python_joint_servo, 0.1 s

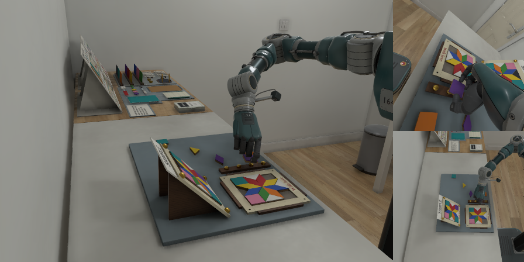R joints 75 78 -93 121 103 -46 -44, 397 -189 866, 1 0 -100, 24 97 0, 20, tips 17 22 107, 18 70 108, 6 45 64, -10 42 57, -22 41 52. Torso joints 665. Base. Camera 831 564 1287, -31 -88 -37, -94 33 2
arm.servo_j([1.313, 1.360, -1.628, 2.110, 1.796, -0.808, -0.774])
arm.gripper.move(0.020)
arm.move_thumb(0.017, 0.022, 0.107)
arm.move_index(0.018, 0.070, 0.108)
arm.move_middle(0.006, 0.045, 0.064)
arm.move_ring(-0.010, 0.042, 0.057)
arm.move_little(-0.022, 0.041, 0.052)
torso.move(0.665)
base.move(0.000, 0.000, 0.000)

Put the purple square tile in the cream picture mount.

arm.servo_j([1.299, 1.266, -1.625, 2.148, 1.778, -0.841, -0.804])
arm.gripper.move(0.005)
arm.move_thumb(0.016, 0.024, 0.105)
arm.move_index(0.018, 0.065, 0.107)
arm.move_little(-0.021, 0.041, 0.052)
